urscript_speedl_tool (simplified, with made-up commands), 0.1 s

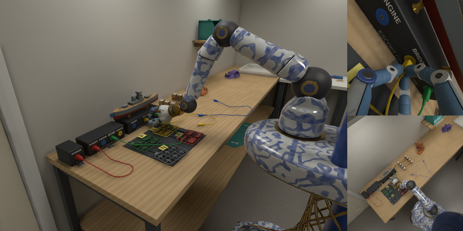R -117 474 1018, -72 50 47, 27 -42 87, 5, tips 0 -12 146, 8 4 145, -10 4 146. Base. Camera 514, 0 41 91, 100 0 0

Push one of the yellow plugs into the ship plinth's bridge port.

speedl(in_tool([0.011, 0.009, 0.019, 0.00, 0.00, 0.00]), a=5)
rq_move(255)
set_thumb([0.000, 0.000, 0.000])
set_index([0.008, 0.007, 0.014])
set_middle([0.000, 0.000, 0.000])
set_base([0.000, 0.000, 0.00])
